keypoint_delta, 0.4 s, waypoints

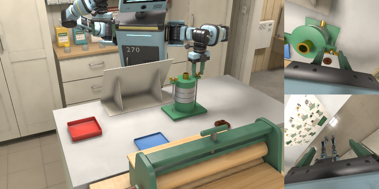R -233 396 1590, 0 100 0, -98 0 18, 110. L 295 571 1384, -1 100 -1, 88 1 47, 43. Base. Camera 794, -1 45 89, 100 2 0

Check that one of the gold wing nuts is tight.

R500500500 L500500500494500491507500509 B500500500
